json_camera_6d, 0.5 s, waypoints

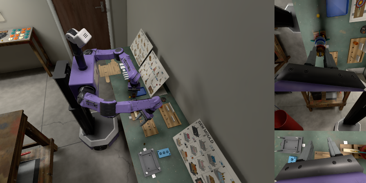R 17 226 1062, -53 72 45, -48 -69 54, 49. L -28 22 1193, -4 62 78, 100 2 4, 27. Base. Camera 1171, 4 -63 -78
{"right": {"position": [0.017, 0.226, 1.062], "rotation": [-0.700, -0.065, -0.712, -0.483, -0.690, 0.538], "gripper": 0.049}, "left": {"position": [-0.028, 0.022, 1.193], "rotation": [-0.011, -0.782, 0.624, 0.999, 0.016, 0.037], "gripper": 0.027}, "base": [0.000, 0.000, 0.000]}

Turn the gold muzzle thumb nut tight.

{"right": {"position": [0.016, 0.225, 1.063], "rotation": [-0.700, -0.065, -0.712, -0.484, -0.690, 0.539], "gripper": 0.049}, "left": {"position": [-0.028, 0.022, 1.193], "rotation": [0.901, -0.313, 0.301, 0.432, 0.712, -0.554], "gripper": 0.000}, "base": [0.000, 0.000, 0.000]}
